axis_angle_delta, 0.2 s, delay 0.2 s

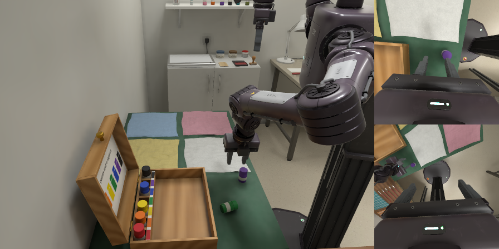R 307 -20 467, 0 0 -100, 0 -100 0, 110. L 326 206 106, 8 -23 -97, -95 -31 -1, 43. Base. Camera 312 969 681, 22 -84 -50, -97 -25 1

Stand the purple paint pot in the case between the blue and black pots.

right position: 0.0 0.0 0.0
left position: -3.0 -1.9 -3.3; rotation: -0.97 0.25 0.04 0.9
base: 0.0 0.0 0.0
